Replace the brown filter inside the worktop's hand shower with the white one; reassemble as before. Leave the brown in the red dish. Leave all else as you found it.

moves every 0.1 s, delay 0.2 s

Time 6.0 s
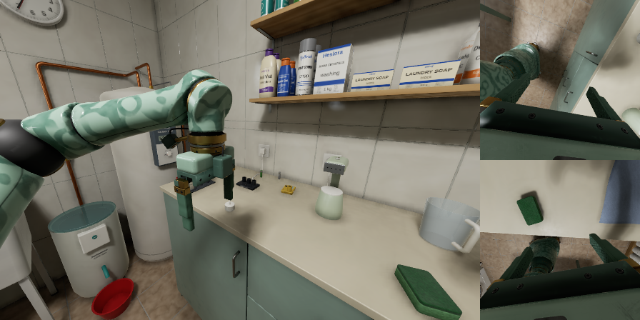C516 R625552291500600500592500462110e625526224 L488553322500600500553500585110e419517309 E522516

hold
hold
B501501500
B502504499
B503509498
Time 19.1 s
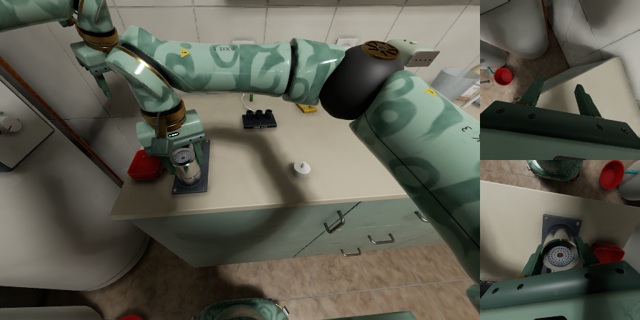C548 R470578308500600499415499447058e542526302 L416558363472594519556500583060e409511284 E496549

R500499500501446500500
R500499499501446500500
R500499499501446500500
R500499499501446499500
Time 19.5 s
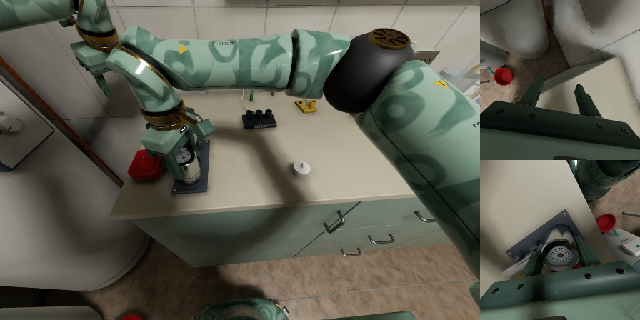C548 R470578308500600499481499402058e542523301 L416558363472594519556500583060e409511284 E496549

R500499499500446499500
R500499500500446500500e500497499
R500499500500446500500
R500499500500446500500
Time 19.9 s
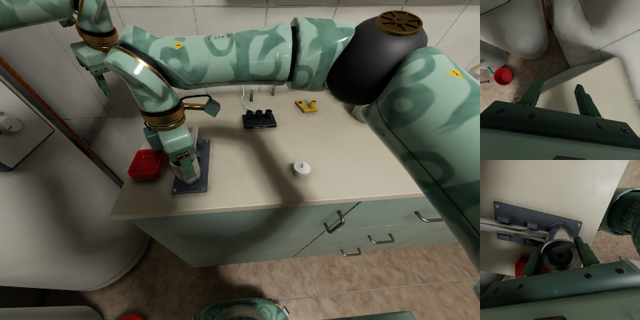C548 R470578308500600499559499419058e542519300 L416558363472594519556500583060e409512284 E496549

R500499499500447500500
R500499499501446500500
R500499499501449500500
R500499499500466500500
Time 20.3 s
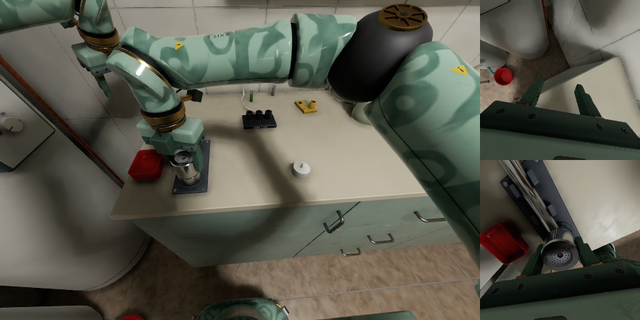C548 R470579309500600500599500489058e542518300 L416559364472594519556500583060e409512285 E496549

R500499499500483500510
R500499500500493500500
hold
hold
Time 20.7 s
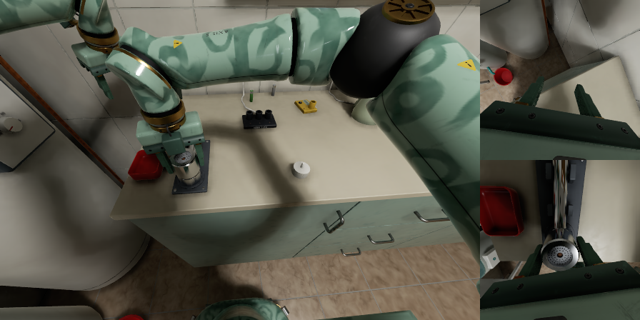C548 R470579308500600500594500533068e542517299 L416559364472594519556500583060e409512285 E496549

R500500499500504500500
R500500499501523500500
R500499499501543500500e501506502
R500499499500552501500
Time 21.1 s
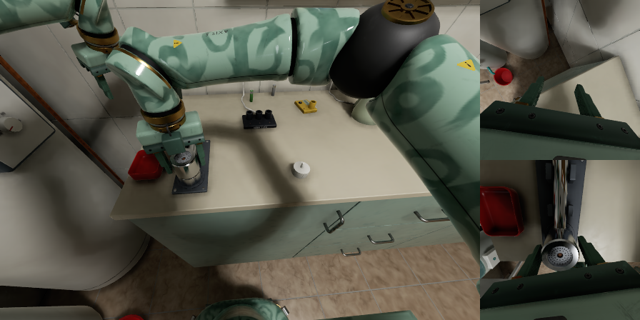C548 R470579309500600500596500527068e542517299 L416559364472594519556500583060e409512285 E496549

R500500500500553501500
R501500500500554500500
R500499499500554500500
R500499499501553501500
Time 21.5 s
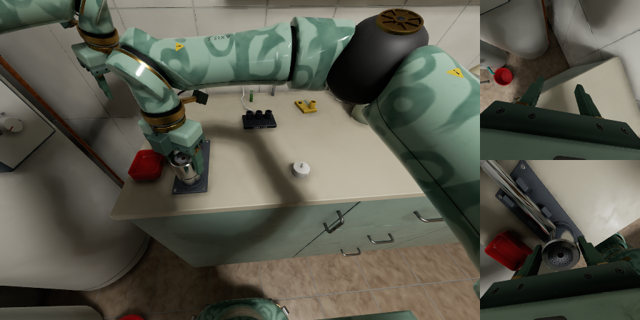C548 R470579309500600500587500451068e542519300 L416559364472594519556500583060e409512285 E496549

R500500499501553501500
R501500499500553500500
R500499500500553500500e500508502
R500499500500553501500
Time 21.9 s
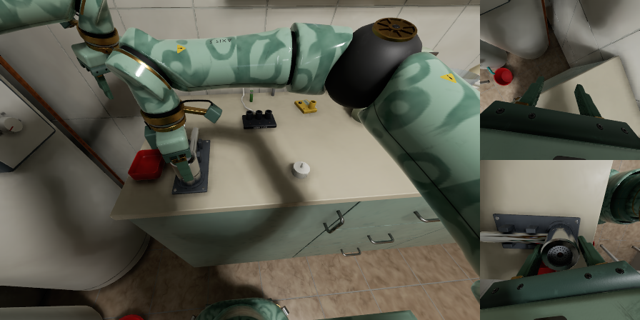C548 R470579308500600500525500403068e542521301 L416559364472594519556500583060e409512285 E496549

R500500499500553501500
R501499499500554500500
R500499499500554500500
R500500499501554500500
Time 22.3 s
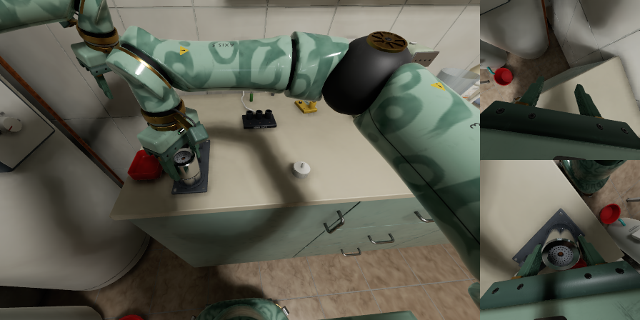C548 R470578308500600500446499416068e542524301 L416558364472594519556500583060e409512284 E496549

R500500500501553500500e499511502
R500499499500552500500
R500500499500553500500
R500500499500554500500
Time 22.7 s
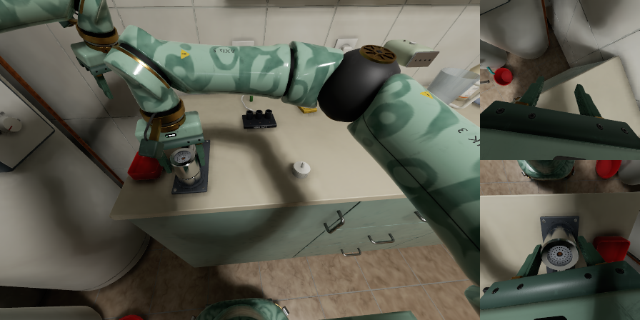C548 R470578308500600500404500472068e542527302 L416558363472594519556500583060e409512285 E496549

R500500500500553501500
R500499500501554500500
R501500499500553500500
R500500499500553501500e498514501
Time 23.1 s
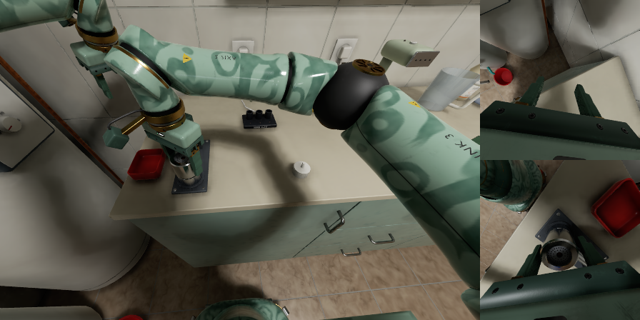C548 R470578308500600500419500559068e542531303 L416558363472594519556500583060e409511284 E496549

R500500499500553500500
R500499499500553500500
R500499499501549500500
R500500499500530500500
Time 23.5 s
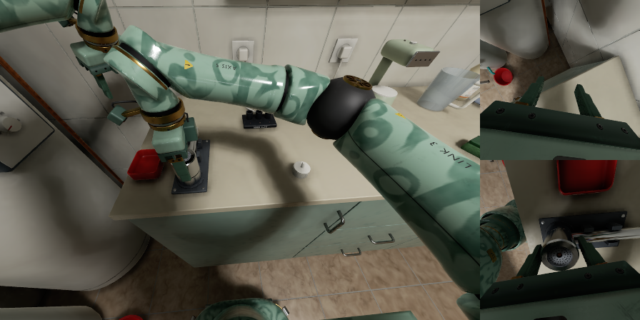C548 R470578308500600500488500599068e541536303 L416558363472594519556500583060e409511284 E496549

R500500500500510500500
hold
R500499499500500500480
hold
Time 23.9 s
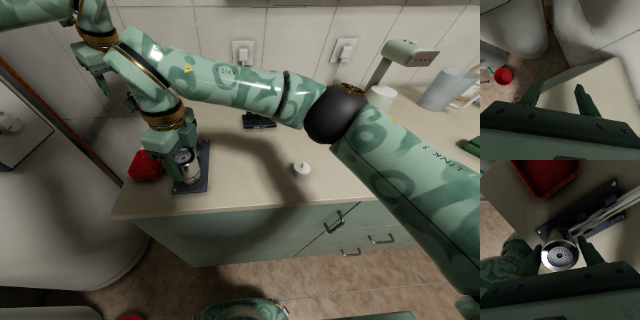C548 R470578308500600500525500597068e540539303 L416558363472594519556500583060e409511284 E496549

hold
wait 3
R501499499500477500500
R501499499500454500500
R500499500500447500500
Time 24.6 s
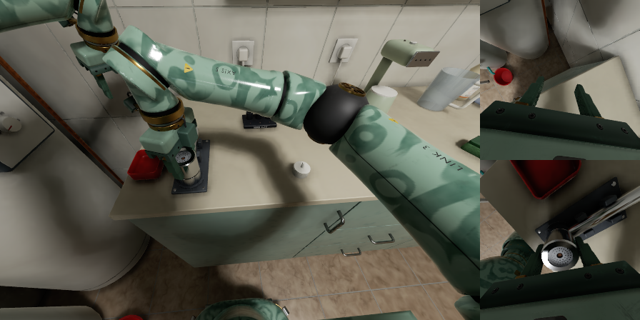C548 R470578308500600500525500597058e540539303 L416558363472594519556500583060e409511284 E496549

R500499500500448500500e501491500
R500499500500448499500
R500499499500447499500
R500499499500447500500
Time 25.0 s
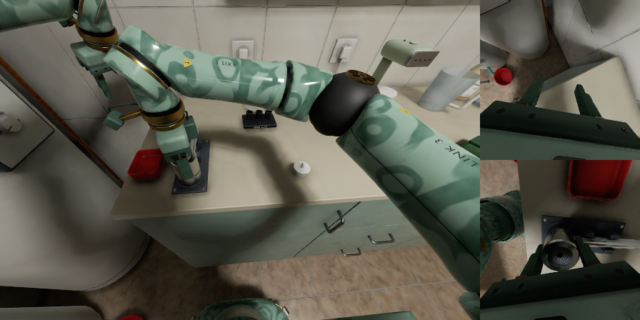C548 R470578308500600500453500588058e542534303 L416558363472594519556500583060e409512285 E496549

R501499500500447500500
R501499500500447500500
R500499500500447499500
R500499500501447499500e499493498
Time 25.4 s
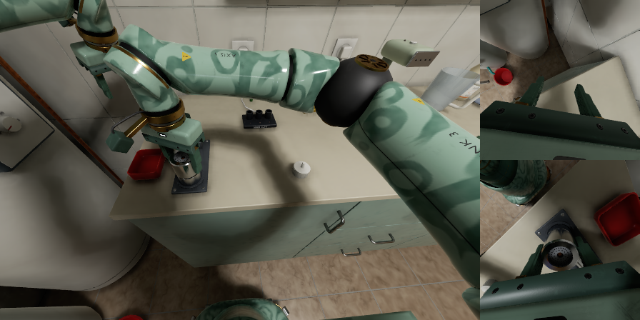C548 R470578308500600500403500526058e542529302 L416558363472594519556500583060e409511284 E496549

R500499500501446500500
R500499500500447500500
R500499500500447500500
R500499499501447500500
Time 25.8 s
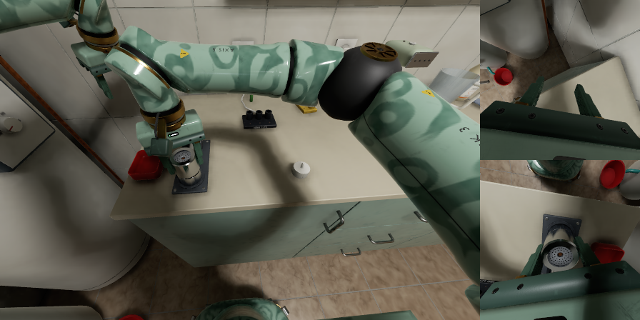C548 R470579309500600500415500448058e542526302 L416559364472594519556500583060e409512285 E496549

R500499499501447500500
R500499499501447499500
R500499500500447499500e499497499
R500499500500446500500
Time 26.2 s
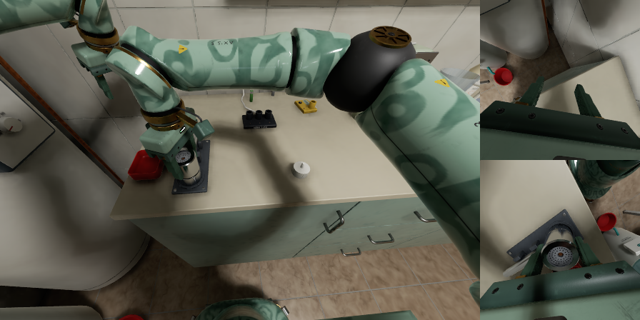C548 R470578308500600500480500402058e542522301 L416559364472594519556500583060e409512285 E496549

R500499499500447500500
R500499499501447500500
R500499499501447500500
R500499500500447500500
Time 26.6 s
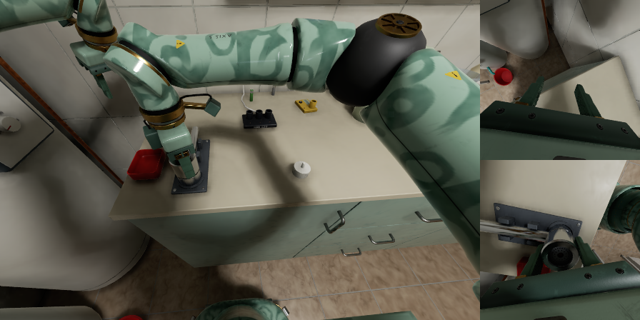C548 R470578308500600499557499418058e542520300 L416558363472594519556500583060e409511284 E496549

R500499500500446500500
R500499499500447500500
R500499499501450500500
R500499499501465500500
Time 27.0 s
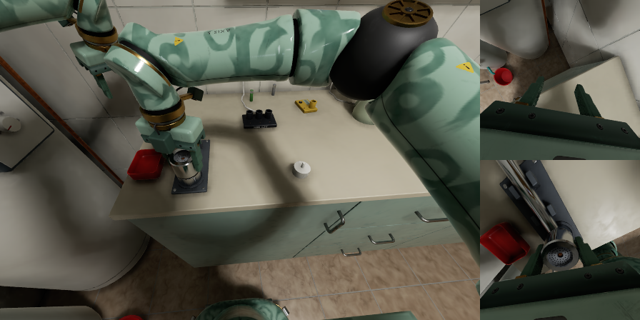C548 R470578308500600499599500486058e542517299 L416558363472594519556500583060e409511284 E496549

R500499499500482500510
R500499500500493500509
hold
hold
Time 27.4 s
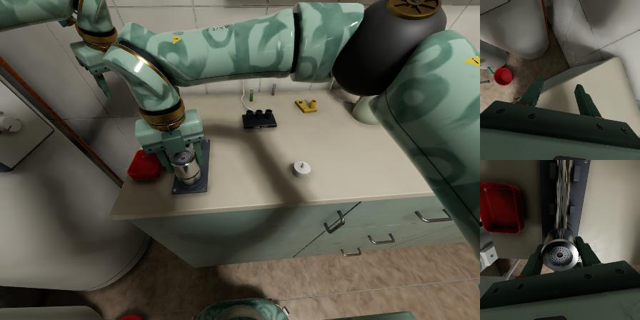C548 R470578308500600500593500538068e542516299 L416558363472594519556500583060e409511284 E496549

R500500499500504500500
R500500499500523500500
R500500499501543500500
R501499499501551500500e502505502
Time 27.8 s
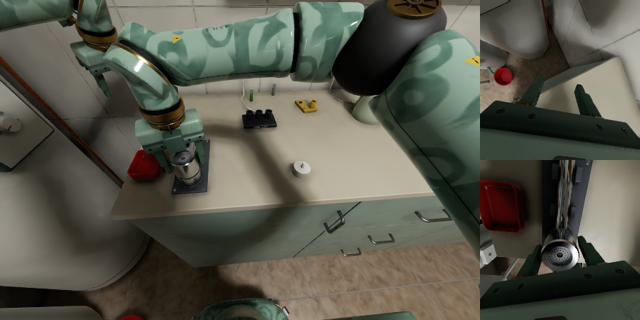C548 R470578308500600500593500537067e542516299 L416558363472594519556500583060e409511284 E496549

R501499499500553500500
R500500500500554501500
R500500500500552501500
R500499499500553500500
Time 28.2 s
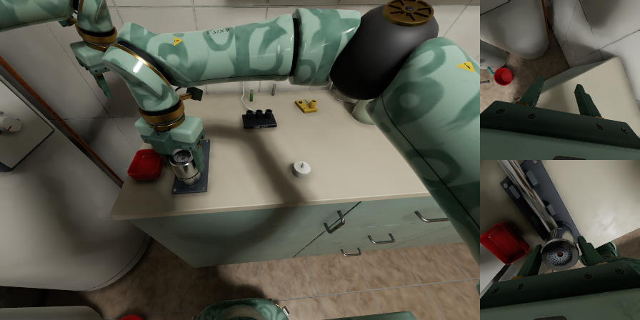C548 R470578308500600500594500466067e542517300 L416558363472594519556500583060e409511284 E496549

R500499499500553500500
R500499499501553500500e501508502
R501499500501553500500
R500500500500552501500
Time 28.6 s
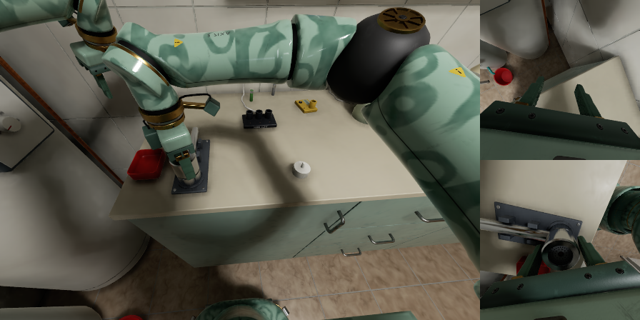C548 R470578308500600500541500409067e542519300 L416558363472594519556500583060e409511284 E496549

R500500499500553501500
R500500499500553500500
R500500499501552500500
R500499499501553500500
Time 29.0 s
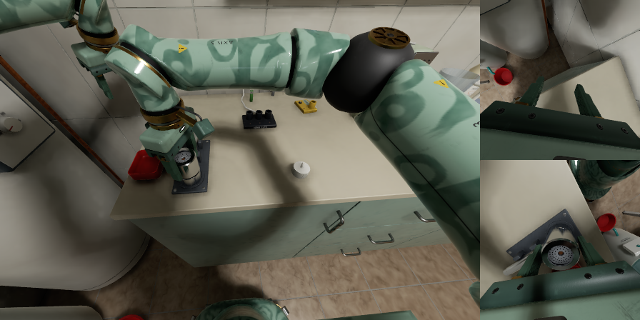C548 R470578308500600500461500408067e542523301 L416559364472594519556500583060e409512285 E496549

R501499499500553500500
R500500500500553501500e500510502
R500500500500553501500
R500500499500553500500
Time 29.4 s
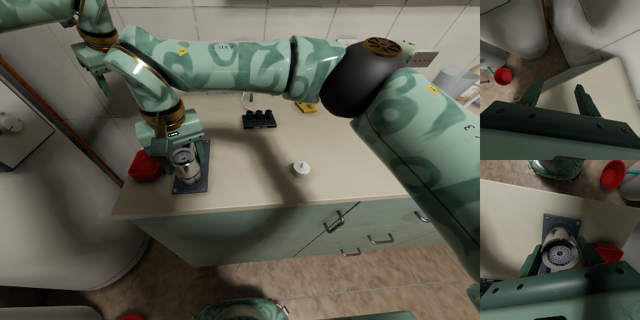C548 R470578308500600500407500464067e542526302 L416559364472594519556500583060e409512285 E496549

R500499499500553500500e498510501
R500499499500553500500
R501500499500553500500
R500500499501553500500
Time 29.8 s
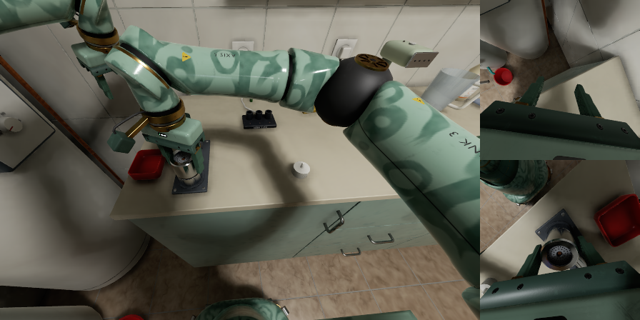C548 R470578309500600500410500543067e542530303 L416559364472594519556500583060e409512285 E496549

R500500500501552500500
R500499500500553500500e497514501
R500499499500549500500
R500500499500530500500
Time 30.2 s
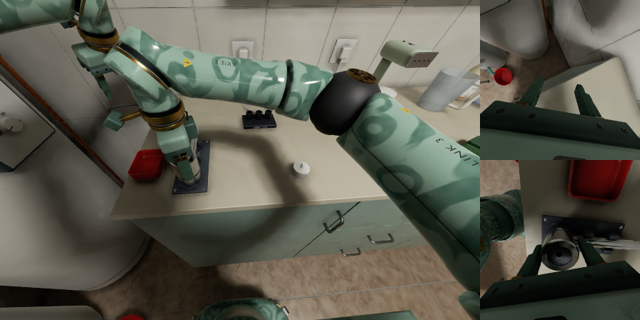C548 R470578309500600500470500595067e541534303 L416559364472594519556500583060e409512285 E496549

R500499499500510500500
hold
R500500499500500500481
hold
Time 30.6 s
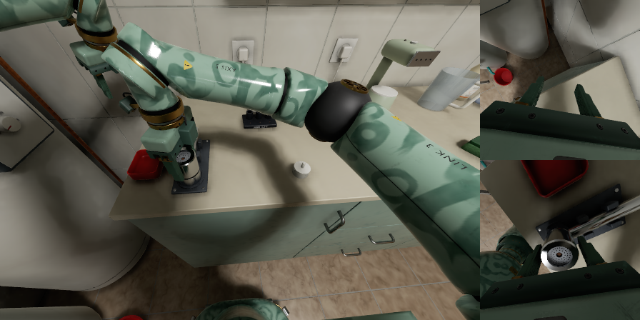C548 R470578308500600500516500599067e541537303 L416558363472594519556500583060e409511284 E496549

hold
hold
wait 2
R501499500500477500500
R501499500500454500500
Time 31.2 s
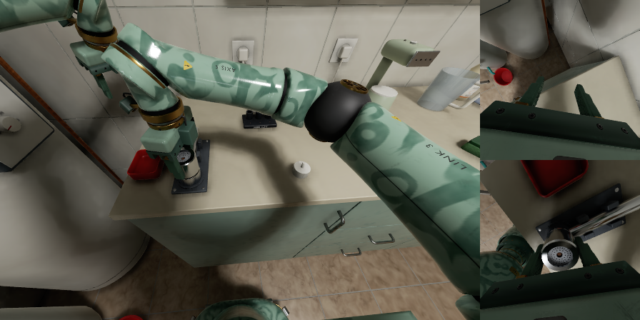C548 R470578308500600500516500599057e541538303 L416558363472594519556500583060e409511284 E496549

R500499499500447500500
R500499499500448500500
R500499499500446500500
R500499500500447500500
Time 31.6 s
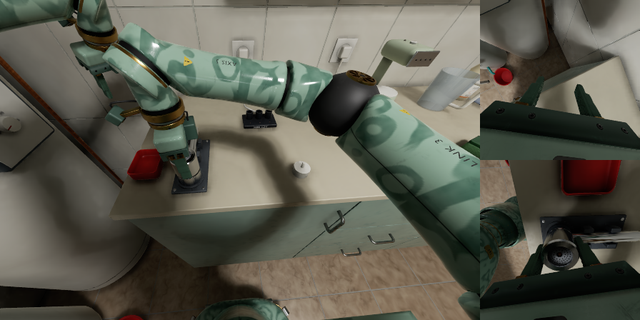C548 R470578308500600500463500593057e541534303 L416558363472594519556500583060e408511284 E496549

R500499500500447499500
R500499500500447499500e500491498
R500499500500446500500
R501499499500447500500
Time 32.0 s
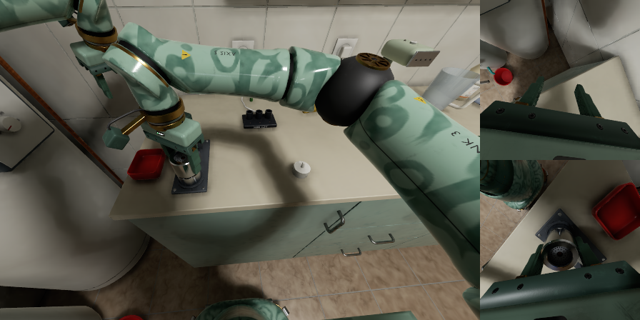C548 R470578308500600500407500537057e542529302 L416558363472594519556500583060e409511284 E496549

R501499499500447500500
R500499500500446500500
R500499500501447500500
R500499500501447499500e499494498
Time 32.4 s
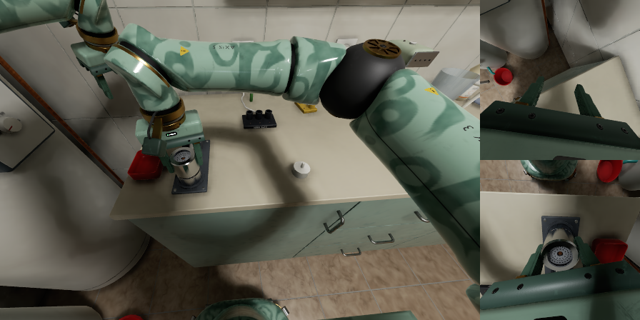C548 R470578308500600499410499457057e542525302 L416558363472594519556500583060e409512285 E496549

R500499500501447499500
R500499499500446500500
R500499499500446500500
R500499500501447500500
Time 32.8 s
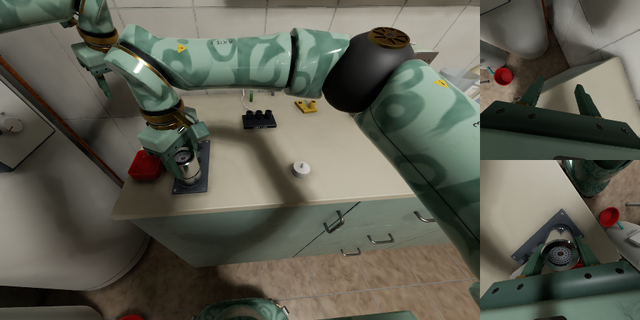C548 R470578309500600500469500405057e542522301 L416559364472594519556500583060e409512285 E496549

R500499500501447500500
R500499500501447500500
R500499500501447499500e499498499
R500499499501446499500
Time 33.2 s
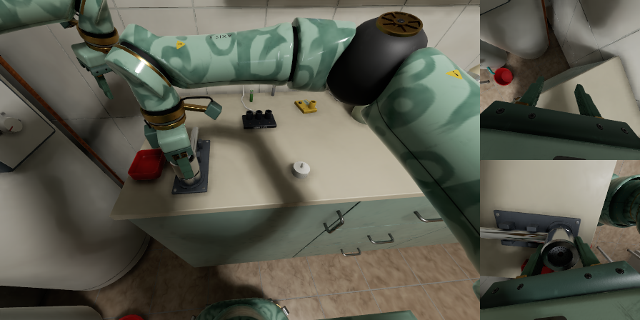C548 R470578309500600500548500413057e542519300 L416559364472594519556500583060e409512285 E496549

R500499499500446500500
R500499499500446500500
R500499499500447500500
R500499500500451500500
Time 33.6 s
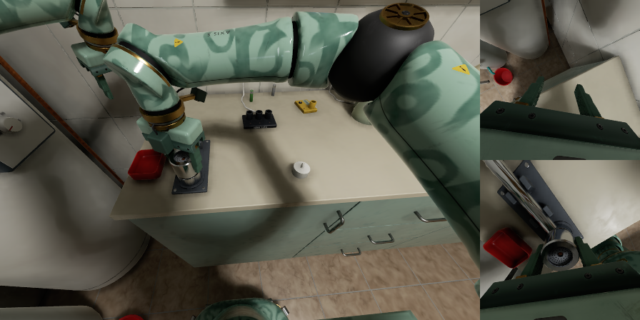C548 R470578308500600500594500466057e542518300 L416559364472594519556500583060e409512285 E496549

R500498500500469500500
R500497499
R500497499
hold
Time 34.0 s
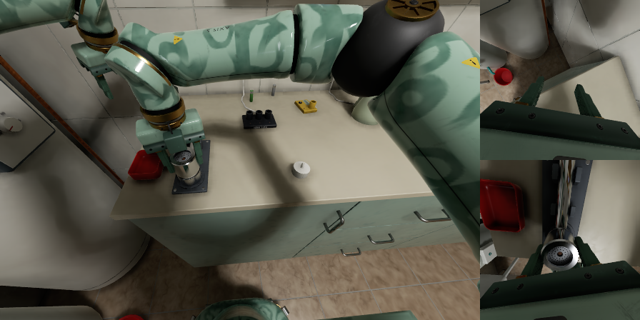C548 R470578309500600500591500541057e542516299 L416559364472594519556500583060e409512285 E496549

hold
hold
R500492499500502500500
R500482499500504500500
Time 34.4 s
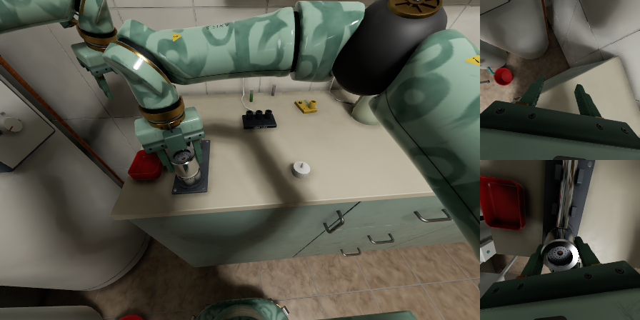C548 R470577309500600500591500542057e542515299 L416559364472594519556500583060e409512285 E496549

R501474499500506500500
R502470500500508500500
R511471506500509499500
R522475513500509499500 L501499499
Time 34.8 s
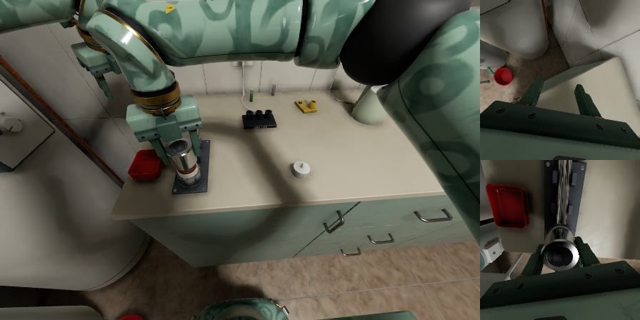C548 R470569308500600500593500536057e542512298 L416559364472594519556500583060e409512285 E496549

R533486521500509500500 L506500495
R541496527500509500500 L512500488
R544501528500509500500 L519499480
R544501528500509500500 L525499473
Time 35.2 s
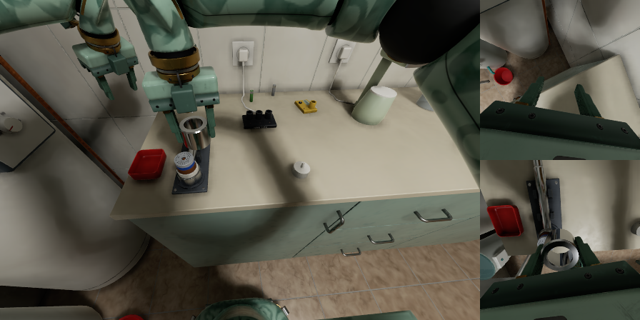C548 R481560316500600500598500522057e550506297 L417559362472594519556500583060e408511284 E496549

R544501528500509500500 L531500467
R544501529500509499500 L534501464
R544501529500509499500 L535501463
R543500528501509500500 L535501463
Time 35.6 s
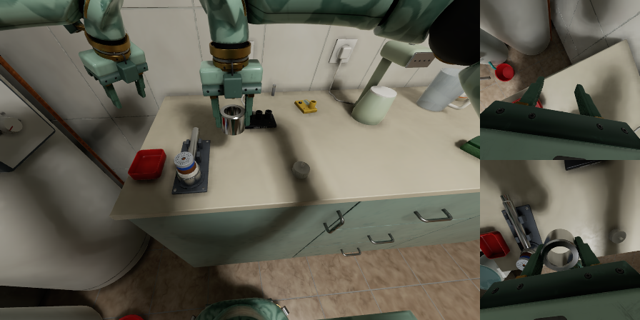C548 R501561329499600500600501508057e565507299 L429559350471594520556500583060e404508280 E496549

R544500528501510500500 L536501462
R544501528500509499500 L536500463e503497500
R544501528500509499500 L536501463
R543501528500509500500 L535502463
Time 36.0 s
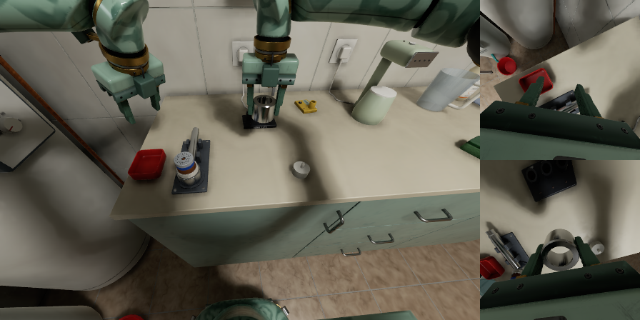C548 R520562342499600500600501494057e577508298 L444559334471594520556500583060e403505278 E496549

R540500526501509500500 L536501463
R534500522501509499500 L535501464
R525500517500507499500 L531503468
R516500511500505500500 L525506474
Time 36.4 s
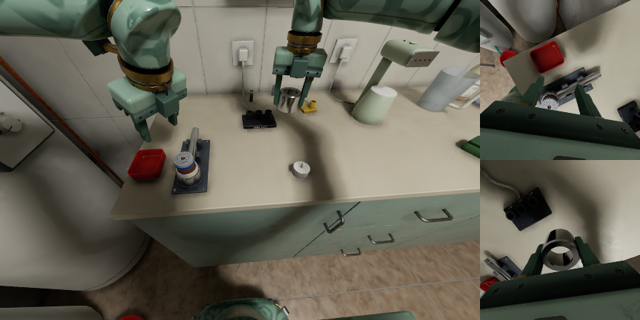C548 R538562353500600500598500480057e584510297 L460559318471594520556500583060e408503280 E496549

R508500505 L515510484
L506512493
L501508498
hold
